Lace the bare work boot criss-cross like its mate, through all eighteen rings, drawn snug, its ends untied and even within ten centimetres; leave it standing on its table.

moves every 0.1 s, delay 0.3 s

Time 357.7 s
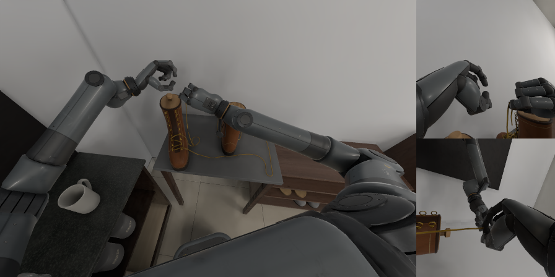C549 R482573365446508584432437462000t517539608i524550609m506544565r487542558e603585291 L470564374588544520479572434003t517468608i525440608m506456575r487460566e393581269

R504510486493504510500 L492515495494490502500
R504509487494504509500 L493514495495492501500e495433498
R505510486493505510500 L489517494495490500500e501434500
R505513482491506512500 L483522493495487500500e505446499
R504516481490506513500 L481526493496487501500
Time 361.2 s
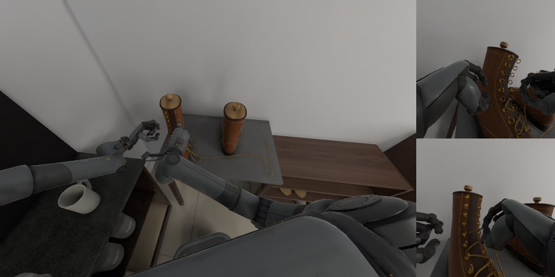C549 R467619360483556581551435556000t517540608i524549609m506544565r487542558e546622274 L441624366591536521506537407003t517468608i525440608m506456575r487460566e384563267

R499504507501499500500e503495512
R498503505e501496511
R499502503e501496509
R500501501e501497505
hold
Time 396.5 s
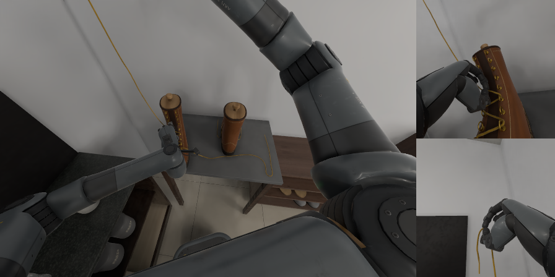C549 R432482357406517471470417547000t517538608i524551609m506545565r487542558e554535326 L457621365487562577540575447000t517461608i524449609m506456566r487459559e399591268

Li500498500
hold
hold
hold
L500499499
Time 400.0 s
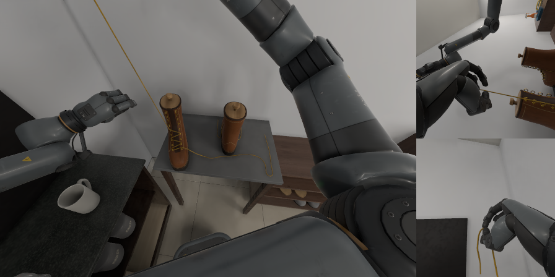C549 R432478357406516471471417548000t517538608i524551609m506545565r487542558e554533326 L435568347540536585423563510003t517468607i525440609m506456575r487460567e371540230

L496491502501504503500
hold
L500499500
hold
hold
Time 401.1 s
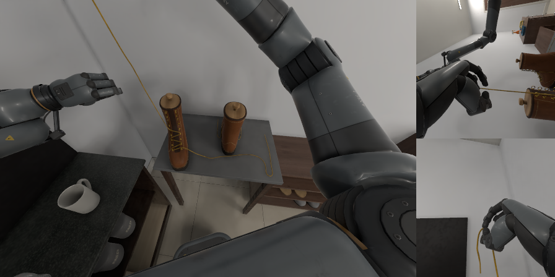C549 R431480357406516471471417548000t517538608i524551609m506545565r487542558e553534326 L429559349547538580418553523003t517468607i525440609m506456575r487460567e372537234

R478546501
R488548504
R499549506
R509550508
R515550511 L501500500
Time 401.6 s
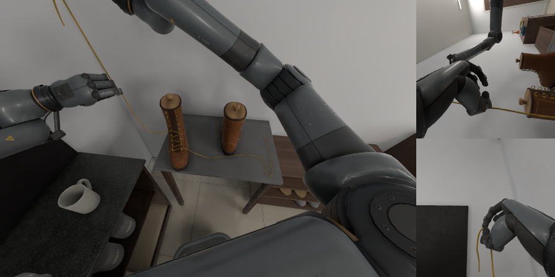C549 R419502357406516471471417548000t517538608i524551609m506545565r487542558e547546327 L429559349547538580418553523003t517468607i525440609m506456575r487460567e372537234

R516551511e507543490
R516551511 L501501501
R516550511 L502503503
R515549511 L504505505
R514544510 L505507508501500500500
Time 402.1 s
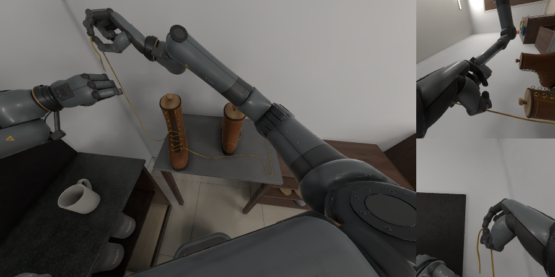C549 R425530362406516471471417548000t517538608i524551609m506545565r487542558e548571324 L429559349547538580418553523003t517468607i525440609m506456575r487460567e372537234

R514536508 L506508511
R513528507501500499500e505513493 L508509511
R511521506e505508495 L508510511
R510516504e504507496 L507509510
R508512503e503506496 L505507508
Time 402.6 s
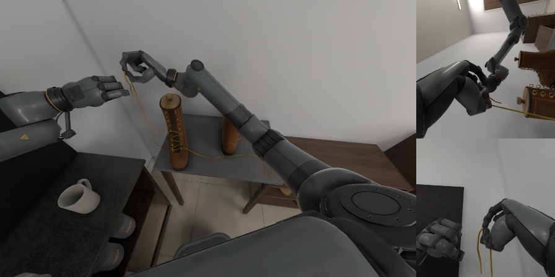C549 R433554367406517471471417548000t517538608i524551609m506545565r487542558e549589316 L432563353547537580419553524003t517468607i525440609m506456575r487460567e372539238

R506508503e501504498 L503505505
R503504501e500501499 L502503503
hold
hold
R500500500
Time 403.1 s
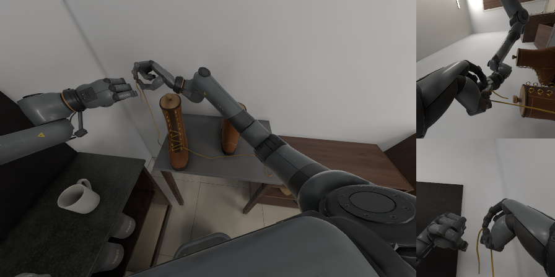C549 R438561369406518472470417548000t517538608i524551609m506545565r487542558e551592314 L435567358547537580419553524003t517468607i525440609m506456575r487460567e373542243

hold
hold
hold
hold
hold
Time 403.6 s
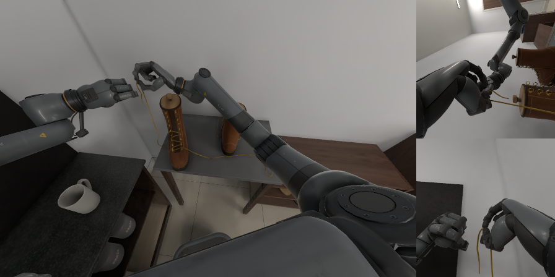C549 R438561369406518471470417548000t517538608i524551609m506545565r487542558e551593313 L435567358547537580418553524003t517468607i525440609m506456575r487460567e373542244

hold
hold
hold
hold
hold
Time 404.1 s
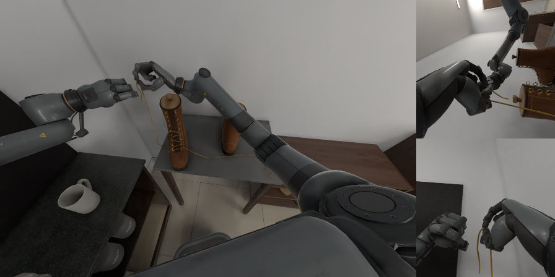C549 R438561369406518471470417548000t517538608i524551609m506545565r487542558e551593313 L435567358547537580418553524003t517468607i525440609m506456575r487460567e373542244

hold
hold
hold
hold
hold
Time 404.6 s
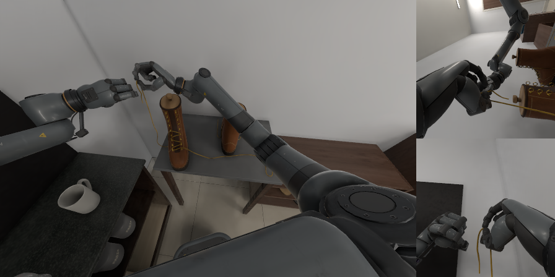C549 R438561369406518471470417548000t517538608i524551609m506545565r487542558e551593314 L435567358547537580418553524003t517468607i525440609m506456575r487460567e373542244

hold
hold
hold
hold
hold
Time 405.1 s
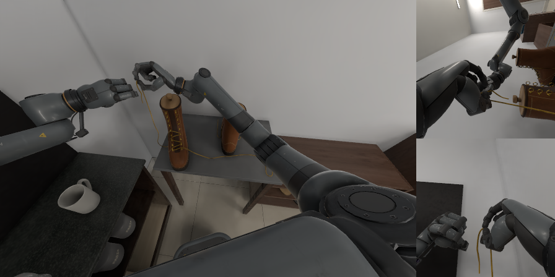C549 R438561369406518471470417548000t517538608i524551609m506545565r487542558e551593313 L435567358547537580418553524003t517468607i525440609m506456575r487460567e373542244

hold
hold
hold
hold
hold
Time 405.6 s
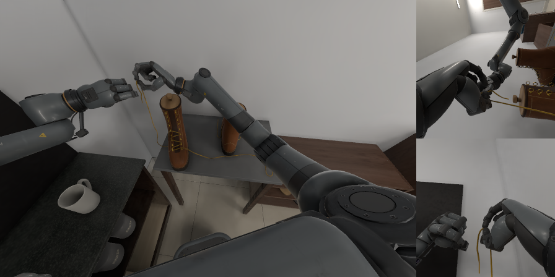C549 R438561369406518471470417548000t517538608i524551609m506545565r487542558e551593313 L435567358547537580418553524003t517468607i525440609m506456575r487460567e373542244

L501500500502501502500
L502501501505501504500
L503503502508501508500
L504504503510501511500
L505504503512501513500
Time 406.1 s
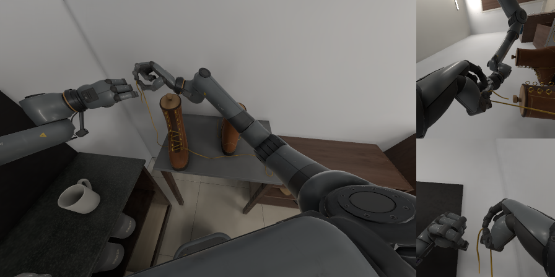C549 R438561369406518471470417548000t517538608i524551609m506545565r487542558e551593314 L435567358547536581418551526003t517468607i525440609m506456575r487460567e373542244

L505504503513501513500
L505504504511501512500
L505504506509501510500
L506504508506500506500e502499507
L506504510503500503500
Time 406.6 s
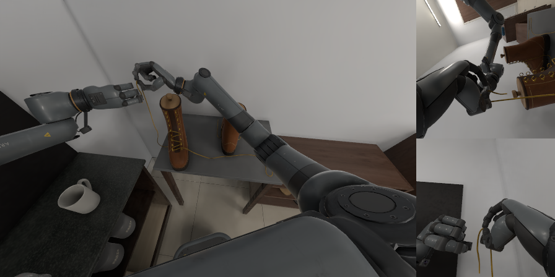C549 R438561369406518471470417548000t517538608i524551609m506545565r487542558e551593314 L437569360542528586410526535003t517468607i525440609m506456575r487460567e373543245

L504503508501500502500
L503501506
L501500503500500500500
hold
hold
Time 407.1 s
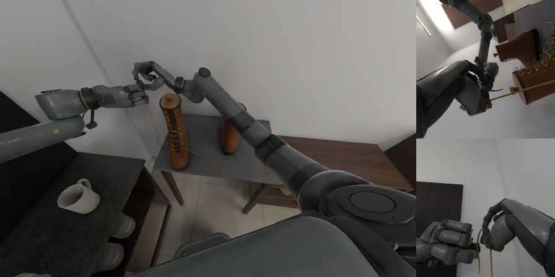C549 R438561369406518471470417548000t517538608i524551609m506545565r487542558e551593313 L440571364540524588408515537003t517468607i525440609m506456575r487460567e375543249

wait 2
Lt500496500i500503500
Lt500494500i499505500
hold
Li499505500
Lt500498500i499505500
Lt500497500i499505500
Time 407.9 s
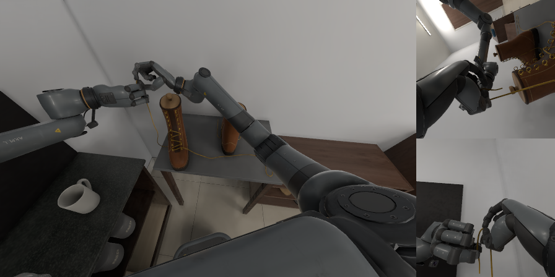C549 R438561369406518471470417548000t517538608i524551609m506545565r487542558e551593314 L440571365540524588408515537000t517465607i525442609m506456575r487460567e375544250

Li499505499
Lt500496500i499505498
Lt500495500i499505498
Lt500499499i500502499
Lt501497497i500504497m500500498r500500498
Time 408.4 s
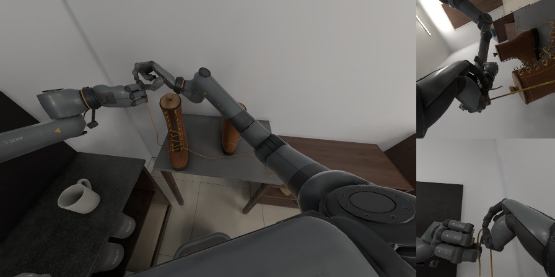C549 R438561369406518471470417548000t517538608i524551609m506545565r487542558e551593314 L440571365540524588408515537000t517462608i524449610m506456575r487460567e375544250

Lt501495497i499506496m500500497r500500497
hold
Lm500500497r500500497
Lm500500497r500500497
L502499499m500500497r500500497
L504498498m500500497r500500497
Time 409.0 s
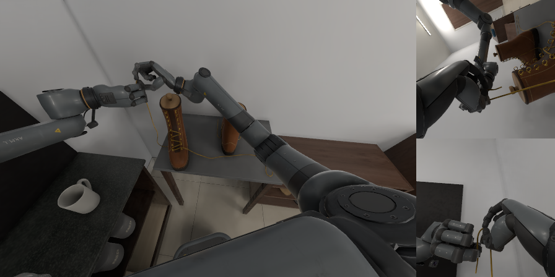C549 R438561369406518471470417548000t517538608i524551609m506545565r487542558e551593314 L440571365540524588408515537000t517461608i524450609m506456572r487460564e375544250

L505497497m500500497r500500497
L505497497m500500497r500499498
L503498498m500500497
Lm500499498r500499499
Lr500499499
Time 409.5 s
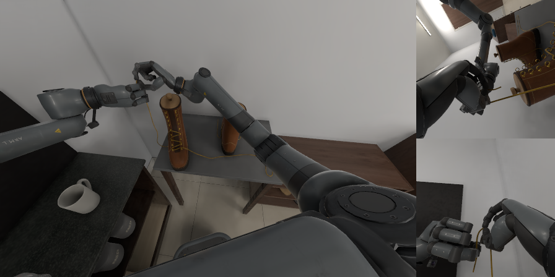C549 R438561369406518471470417548000t517538608i524551609m506545565r487542558e551593314 L442570364540524588408515537000t517461608i524450609m506456568r487460560e375543250

Lr500499499
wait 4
Rt500503498i500499498m500499502r500499502
Rt500498499i500504499m500500506r500499505
Rt500495499i501508499m500500506r500499505
Rt500494500i501508500m500500506r500500506
Rm500500505r500499505
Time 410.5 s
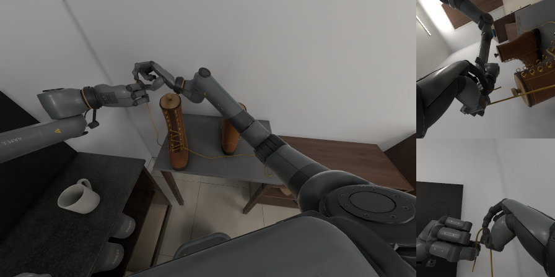C549 R438561369406518471470417548000t517538608i524551609m506545565r487542558e551593314 L442570364540524588408515537000t517461608i524450609m506455565r487458558e375543250

Rt500498500
Rm500500502
hold
hold
Rt500501500
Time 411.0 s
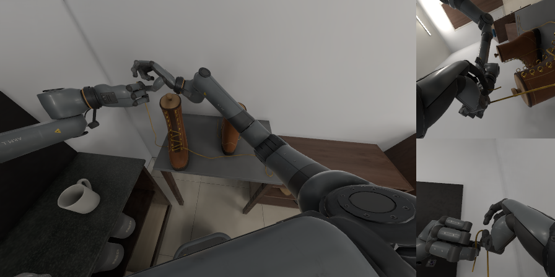C549 R438561369406518471470417548004t517532607i525560609m506544574r487540567e551593314 L442570364540524588408515537000t517461608i524450609m506455565r487458558e375543250

R502500500500500499500
R505500501501500496500
R511500504503500492500 L500500499500500499500
R516500505504500488500 L500500499501499498500
R517500505504502487500 L500502499501498494500
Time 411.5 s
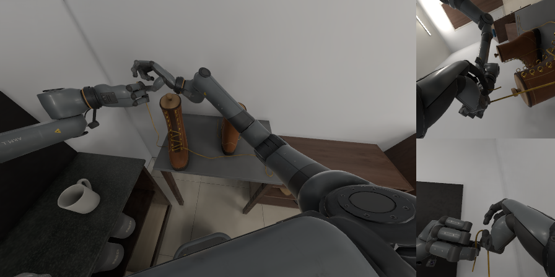C549 R438561369406518471470418548003t517532607i525560609m506544575r487540567e552592314 L442570364540524588408515537000t517461608i524450609m506455565r487458558e375543250

R516500504504504488500 L499503499501497490500
R511500501503507491500e527479505 L498505499501496486500
R506501499502509495500e526481502 L498507498501495483500
R504502498502510497500e524481501 L497510497501495482500
R503502497502511498500e523475502 L497511497501494482500
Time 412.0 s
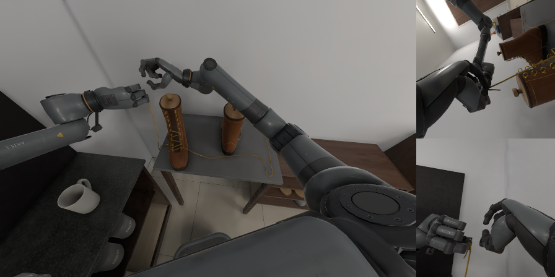C549 R445562372411538476455422544003t517533607i525561609m506544575r487540567e564583318 L442570363540520590409523535000t517460608i524450609m506455565r487458558e374547248

R503503496502510499500 L496511498500494482500
R504503495503510500500 L497512497500494482500
R506504495503510500500e516441504 L496513497499493482500
R509505497503510500500e510448501 L496513497499493482500
R509507497502510499500e505463499 L496513497499493483500
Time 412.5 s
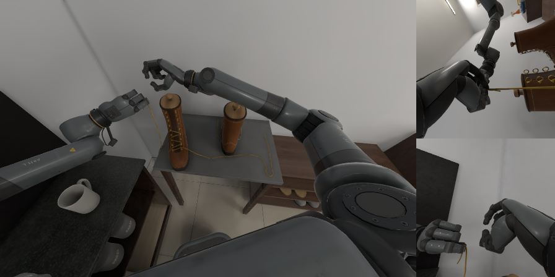C549 R448563371411544494459423549003t517533607i525561609m506544575r487540567e577570319 L440575363535507593419552527000t517460608i524450609m506455565r487458558e373560245

R509507497502509499500e505475497 L495514497498493483500
R510508496503509500500 L496515497498492483500e505521494
R510508496503509500500 L496515497498492483500
R511508496503509500500 L495514497498492483500
R511509495503508500500 L495515496497492483500
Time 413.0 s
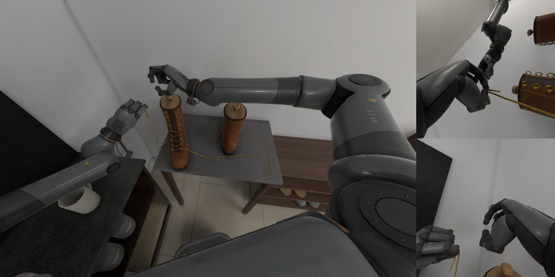C549 R453567370411544513468421553003t517533607i525561609m506544575r487540567e583547319 L437582361524500597438577516000t517460608i524450609m506455565r487458558e376574241

R512509495504508501500 L496515496497492483500
R513510496504508501500 L496516496497492483500
R514511496503507502500 L497516497497492484500
R514511495503507502500 L498517498496491484500
R514512495504507502500 L499517497496491484500e513519498
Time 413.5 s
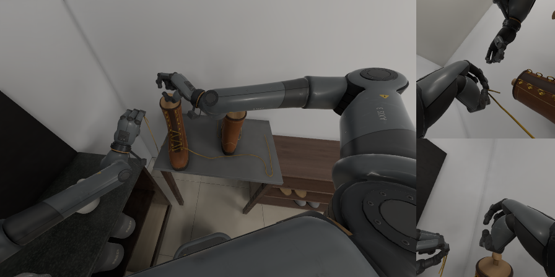C549 R459571368415543531478418552003t517533607i525561609m506544575r487540567e586544317 L434590360509500600464593504000t517460608i524450609m506455565r487458558e380585238

R515512495504507502500 L500517497496491484500e514519499
R515514496504507503500 L502518498496491484500e516521499
R515516497504507503500 L502519498496490484500e518521499
R513518499504506503500 L502519497495490484500
R512519501504506503500 L502519497495490485500
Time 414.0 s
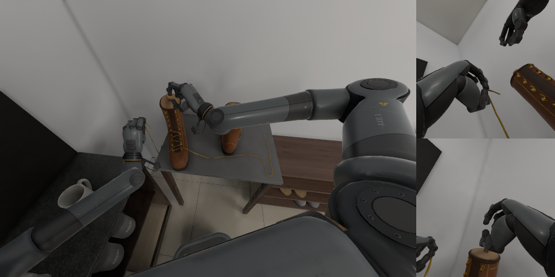C549 R467578366419538545487414549003t517533607i525561609m506544575r487540567e590549315 L432600358494507600495600493000t517460608i524450609m506455565r487458558e386597236

R510521503504506504500 L502518498495490485500
R509523504504506504500 L503518498495490485500
R509526505504505504500 L504517499495490485500
R509526505504505504500 L506514499495490485500
R508526505504505505500e491521501 L510509500495490485500
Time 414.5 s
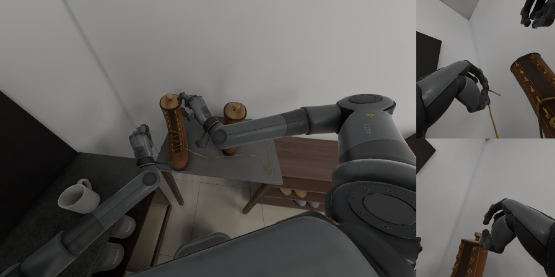C549 R475587366423529557498410543003t517533607i525561609m506544575r487540567e591558314 L432611357480519596526595486000t517460608i524450609m506455565r487458558e397608235

R508527506504505505500 L514504501494489486500
R507527507503504504500 L517500502494489486500
R505526507502503503500 L520496502494489486500e531510516
R502524507502502502500 L522493503494489487500e532507519
R498522507 L523493504495490488500e533505520
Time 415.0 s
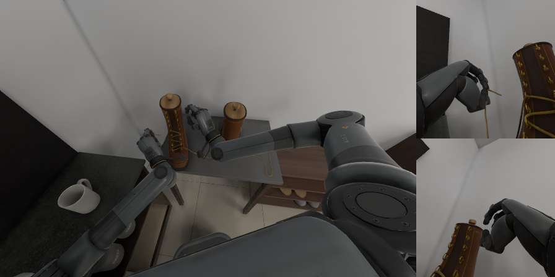C549 R480601369427518566509407535003t517533607i525561609m506544575r487540567e587570314 L437618356470536588555582485000t517460608i524450609m506455565r487458558e411616237

R497521508 L523495505496492490500e525500523
R497520507 L522495507497495493500e516495526
R497516505 L519496508498497496500e512495521
R498512504 L516497507
R499506502 L510497505
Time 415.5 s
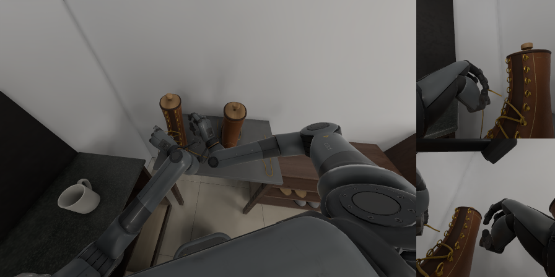C549 R481614374429514569513406532003t517533607i525561609m506544575r487540567e581580313 L448616357464552578575566490000t517460608i524451609m506455565r487458558e427620247

R499502500 L505499502
hold
hold
hold
hold
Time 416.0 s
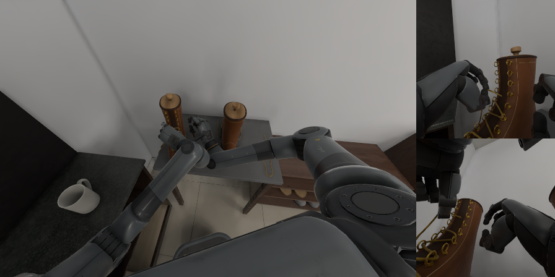C549 R480619375429514569513406532003t517533607i525561609m506544575r487540567e577583313 L455615360464555576577563491000t517460608i524451609m506455565r487458558e432618254

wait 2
L498500500500500497500
L496501501501500494500
L494501502501500489500
L493503502501500486500
L494503504501500487500e495498501
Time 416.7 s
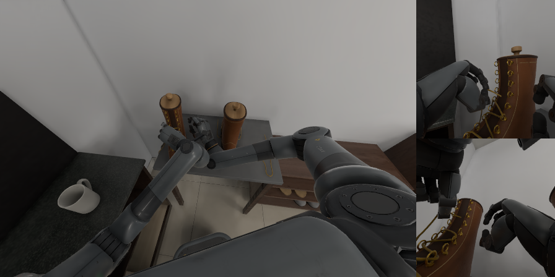C549 R480619375429514569513406532003t517533607i525561609m506544575r487540567e577583313 L455615361466555576579561491000t517460608i524451609m506455565r487458558e432618254

L495503506501500490500e489494507
L497503507501500494500e493495508
L499503507500500497500
L500501506
hold
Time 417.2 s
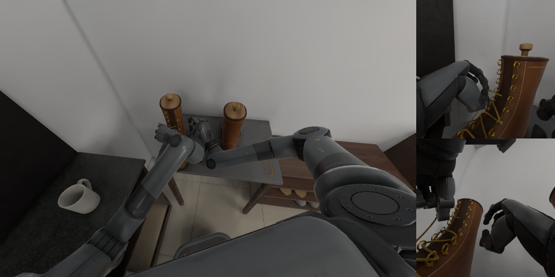C549 R480620375429514569513406532003t517533607i525561609m506544575r487540567e577583313 L452617363478560577590543493000t517460608i524451609m506455565r487458558e431618254

L500500501
hold
hold
hold
hold
hold
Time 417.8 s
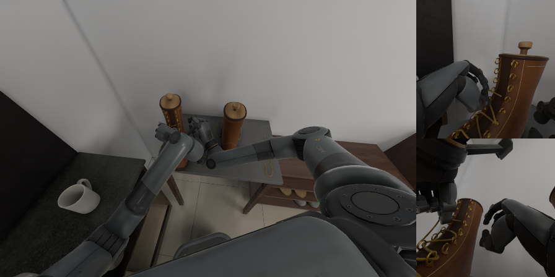C549 R480619375429514569513406532003t517533607i525561609m506544575r487540567e577583313 L452617365479560577591542492000t517460608i524451609m506455565r487458558e431617256

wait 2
R499498498501502500500 L501501500
R497496495502505500500 L502501501
R496495492503506499500 L503501502
R496495491504506499500 L503501502
R497497494503504499500 L503500502
R498498497 L504500502
R499499499501501500500 L505500502
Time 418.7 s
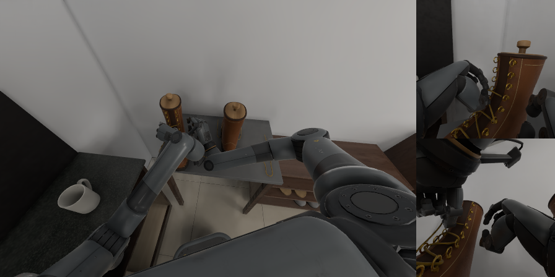C549 R479618373434512574514405528003t517533607i525561609m506544575r487540567e577584313 L453618366479560577591542492000t517460608i524451609m506455565r487458558e431617256

L505500502
L505500502
L505500502
L506500502
L507500503
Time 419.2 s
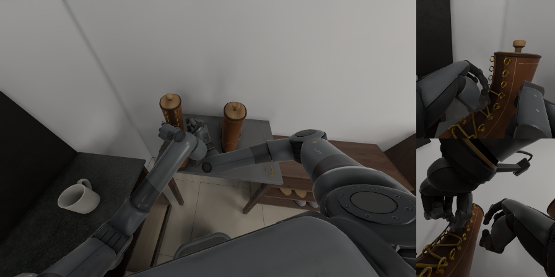C549 R478617372436511576514404525003t517533607i525561609m506544575r487540567e576585313 L456618367479560577591542492000t517460608i524451609m506455565r487458558e433616257

L507500503
L506500503
L505501503
L504500503
L503500502
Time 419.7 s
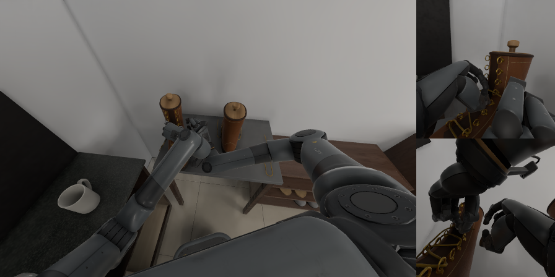C549 R478617372436511576514404525003t517533607i525561609m506544575r487540567e576585313 L459618368479560577591542492000t517460608i524451609m506455565r487458558e436616259

hold
hold
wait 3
R497500499501498499500t500499500
R495500499503496497500t500502499i500498499m500500499r500500499
R491500501505493495500t500501500i500499500m500499500r500500499
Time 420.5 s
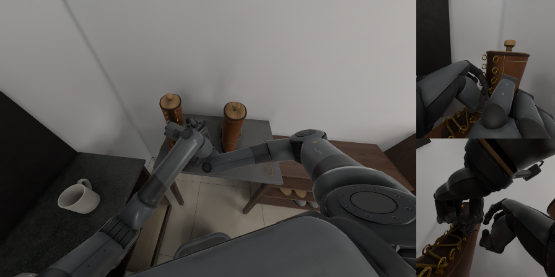C549 R478617372436511576514404525003t517533607i525561609m506544575r487540567e576585313 L461619369479560577591542492000t517460608i524451609m506455565r487458558e438615261

R489501502507492494500i500498499m500500499
R488501503506493496500t501503499i500497499m500500497r500500497
R489501505503496497500t500500501i500500501m500500501r500500501e490497505
R491501505501498499500i500501501m500500501r500500501e491498504
R494500505m500500502
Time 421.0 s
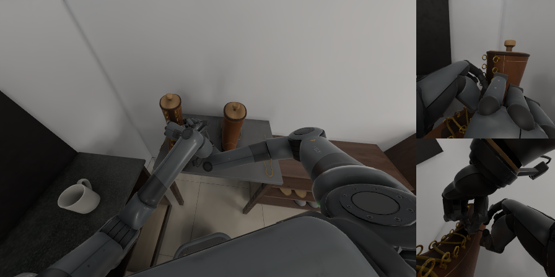C549 R474617372430510571506402519001t517534607i525559608m506544575r487540566e574584314 L461619369479560577591542492000t517460608i524451609m506455565r487458558e438615261

Rt500499500
R499500501
hold
hold
hold
